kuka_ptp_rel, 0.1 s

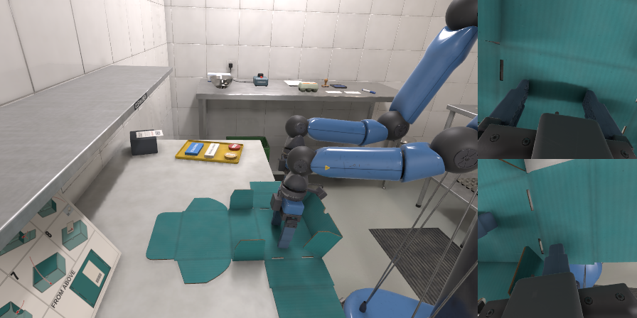R joints 1 16 79 15 -90 0, 555 -165 883, 10 25 -96, 1 -97 -25, 0. L joints -23 35 47 -3 -74 22, 617 3 867, 16 0 -99, -2 -100 0, 85. Torso joints 777. Base. Camera 808 613 1387, -10 -90 -43, -99 10 3

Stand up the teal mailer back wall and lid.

R: PTP_REL {A1 0.47, A2 3.88, A3 -5.28, A4 0.07, A5 1.27, A6 -0.81}
R: GRIP(1.5)
L: PTP_REL {A1 -0.05, A2 -0.15, A3 0.33, A4 -0.03, A5 -0.16, A6 0.05}
